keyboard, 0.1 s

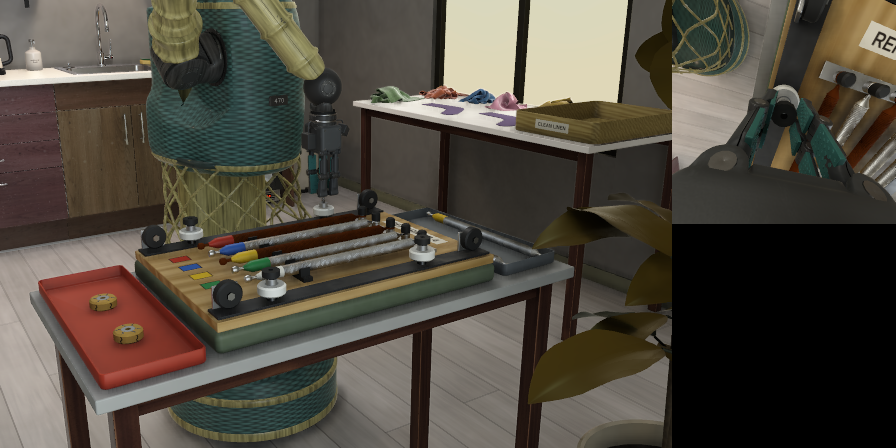R -32 415 1656, 0 100 0, 54 0 -84, 28. Base. Camera 556, 0 29 96, 100 1 0

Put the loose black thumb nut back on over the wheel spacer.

> a1 f2 x28
